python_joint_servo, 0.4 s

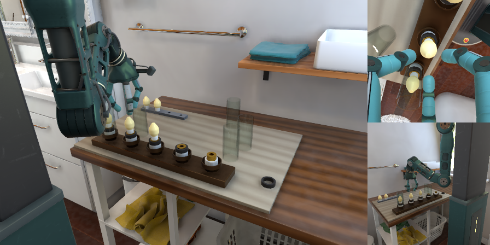R joints -36 -6 132 -25 -93 -148, 337 132 177, 0 0 -100, -100 8 0, 42, tips 0 -29 152, 25 15 152, -26 15 152. Torso joints 811. Base. Camera -256 -492 528, 74 51 -44, 55 -84 -4
arm.servo_j([-0.637, -0.103, 2.303, -0.437, -1.630, -2.585])
arm.gripper.move(0.042)
arm.move_thumb(0.000, -0.029, 0.152)
arm.move_index(0.025, 0.015, 0.152)
arm.move_middle(-0.026, 0.015, 0.152)
torso.move(0.811)
base.move(0.000, 0.000, 0.000)

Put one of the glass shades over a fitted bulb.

arm.servo_j([-0.549, -0.103, 2.317, -0.428, -1.637, -2.604])
arm.gripper.move(0.049)
arm.move_thumb(0.000, -0.035, 0.152)
arm.move_index(0.030, 0.017, 0.152)
arm.move_middle(-0.030, 0.017, 0.152)
